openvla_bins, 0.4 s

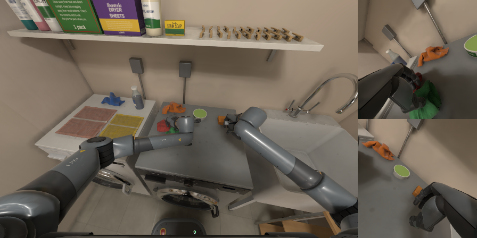R 274 55 671, -1 69 72, 8 -72 69, 28, tips 17 24 124, 26 69 125, 6 69 125, -15 69 121. L -29 48 757, -11 56 82, 53 73 -43, 30, tips 17 -23 124, 26 -70 124, 6 -71 125, -15 -71 121. Base. Head 0 46. Camera 1477, 0 -70 -72

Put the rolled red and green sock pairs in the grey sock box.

128 128 128 128 128 128 75 128 128 128 128 128 128 128 128 128 128 128 128 127 116 116 120 132 126 118 128 129 128 128 126 128 128 126 128 128 126 128 128 128 128 128 128
